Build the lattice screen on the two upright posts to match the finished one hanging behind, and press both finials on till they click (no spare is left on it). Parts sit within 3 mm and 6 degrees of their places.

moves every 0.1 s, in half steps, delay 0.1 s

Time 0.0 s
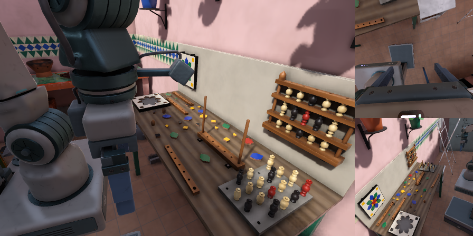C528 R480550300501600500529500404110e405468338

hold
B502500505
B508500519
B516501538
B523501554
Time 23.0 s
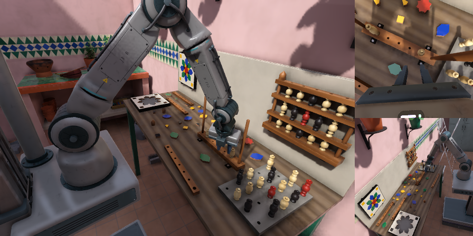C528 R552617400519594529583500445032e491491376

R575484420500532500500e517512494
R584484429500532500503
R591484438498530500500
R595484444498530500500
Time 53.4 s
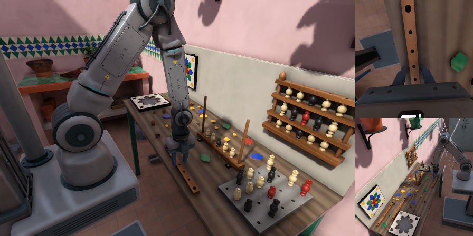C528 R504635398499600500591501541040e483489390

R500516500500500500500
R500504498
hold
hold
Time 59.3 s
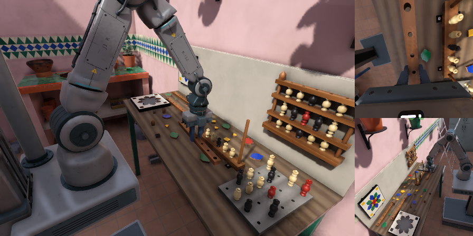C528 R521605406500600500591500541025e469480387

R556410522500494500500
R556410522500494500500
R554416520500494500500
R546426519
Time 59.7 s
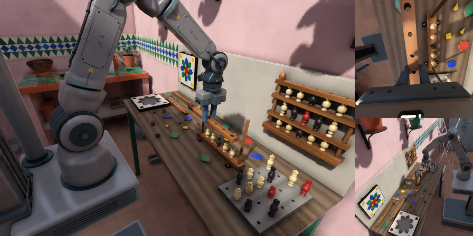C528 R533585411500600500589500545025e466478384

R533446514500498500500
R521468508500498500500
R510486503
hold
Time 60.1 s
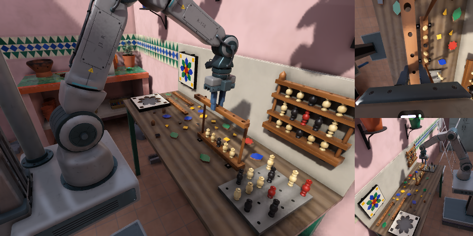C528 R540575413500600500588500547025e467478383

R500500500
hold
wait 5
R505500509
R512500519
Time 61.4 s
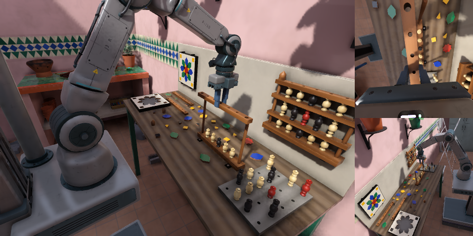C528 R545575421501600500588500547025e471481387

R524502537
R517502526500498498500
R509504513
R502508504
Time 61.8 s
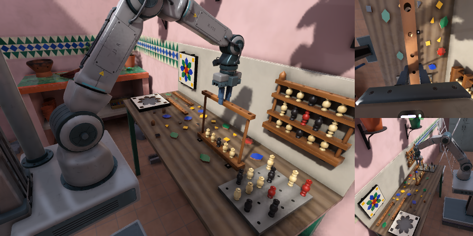C528 R550576429501600500588499547025e476486392

R500512500
R500516498
R500518498
R500522500
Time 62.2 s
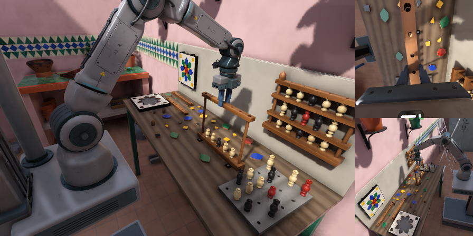C528 R550579429501600500588499547025e477487393

R500536500
R500554500e510514517
R500564500
R500566500
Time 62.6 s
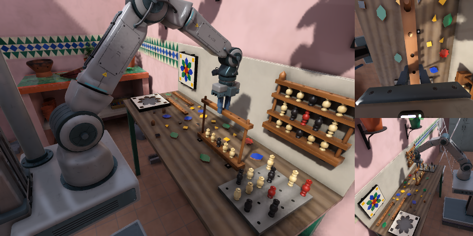C528 R550588429501600500588499547025e479489395

R500568498
R500568498
R498568500
R498568498
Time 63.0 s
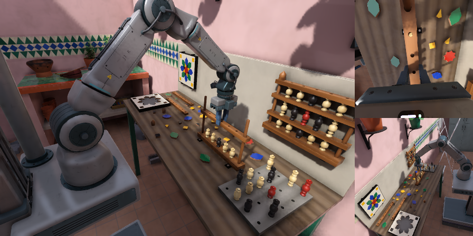C528 R550605429501600500588499547025e485496399

R500564498
R500560498
R500546500
R500530500
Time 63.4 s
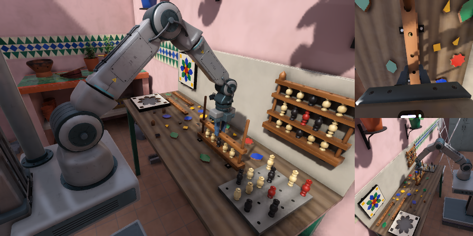C528 R550616429501600500588499547025e488500401

R498520500
R500514500
R500508498
hold
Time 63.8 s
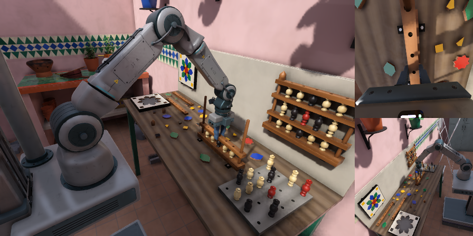C528 R550621429501600500588499547025e491503402

hold
R500502498500500500511
hold
R500502500
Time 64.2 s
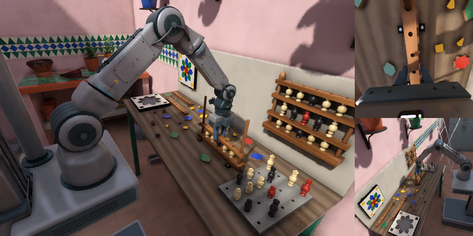C528 R550621429501600500588499547036e491503402

hold
R500492502
R500480500e488490501
R492462495500504500500e478478496
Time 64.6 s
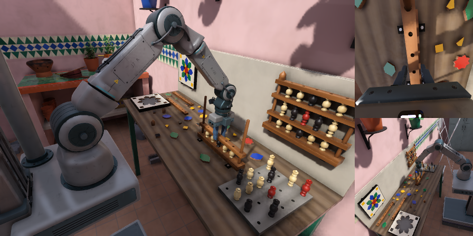C528 R550620429501600500588499547036e490503402

R479446490502508500500e468460484
R458446477504516498500
R434462462506528497500
R420478455508534497500
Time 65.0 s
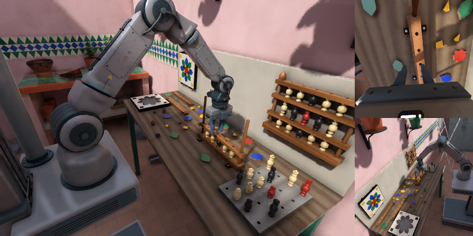C528 R544610425502600502592497539036e484495399

R423482451508536499500
R447482450508538499500
R482484448508538499500
R518486446508536499500
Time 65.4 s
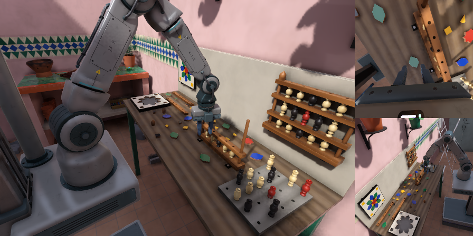C528 R530606415506600508599494512036e472483391

R553486443508536497500
R573486442508536497500
R579486440510536497500e532510481
R577486440510536497500e532512483
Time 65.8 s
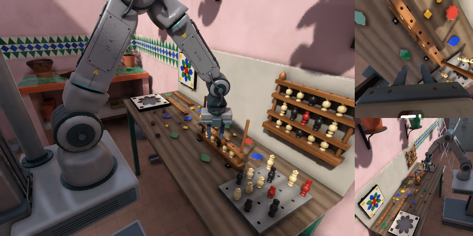C528 R542603402510599512598492484036e475482384

R573488440508536497500e532514481
R572488433508536497500
R573488426508536497500
R571488425508536497500
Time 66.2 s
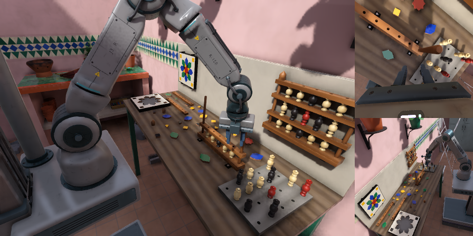C528 R558600388516597516590492458036e482485380

R568490435508536497500
R564492463508536497500
R567494495508538497500
R567498528508538497500
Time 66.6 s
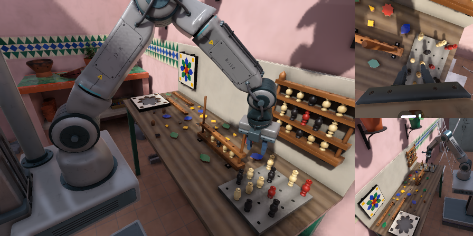C528 R572598377522596517575494434036e489489375

R571500554508536497500
R570508560508536497500
R566520558508536497500e531550550
R558538543506526497500e536556540
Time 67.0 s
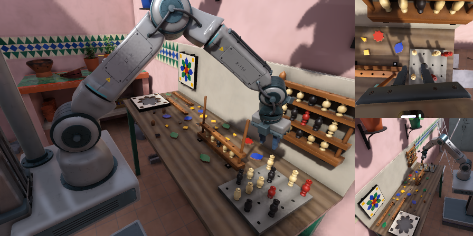C528 R587599388528595516554499416036e495496382

R549560526502512498500
R537564508
R522548498
R508524499
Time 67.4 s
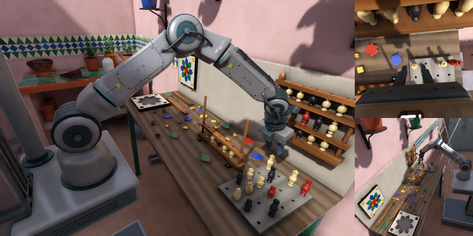C528 R597611392530594515546500411036e504509388

R500508500
hold
R500500498
hold
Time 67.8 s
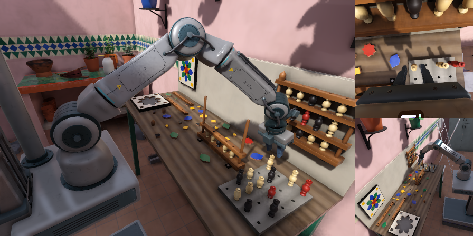C528 R597613392530594516547500412036e505511388

hold
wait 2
R500512500
R498528502502500498500
R498552502
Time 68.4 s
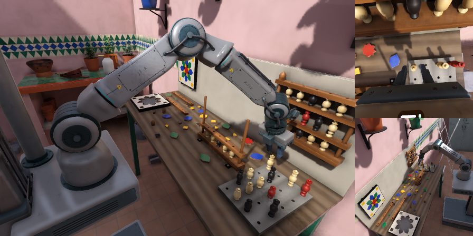C528 R598614392530594516547500412036e506512387

R498564500
R500556500
R500538500
R500518502
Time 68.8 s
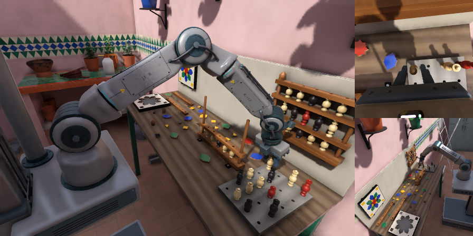C528 R597625392531594516547500412036e510517386

hold
hold
R498498500500500500464
hold
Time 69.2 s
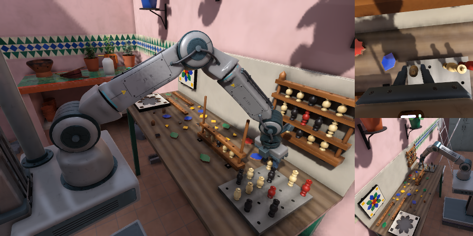C528 R597628393531594517547500412036e511518386

hold
hold
R500498498
R500486498
R500470500500502500500
